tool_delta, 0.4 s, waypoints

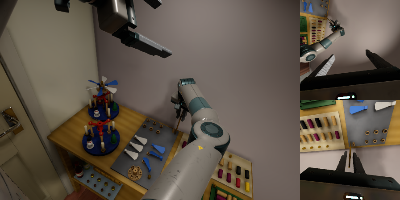R 261 642 654, 16 97 18, -76 1 65, 23. L 38 106 415, 69 44 58, -24 -61 75, 128. Base. Camera 1610, 8 63 77, 99 -12 0

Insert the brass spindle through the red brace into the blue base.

R499499500500500500477 L500500500 B500500500
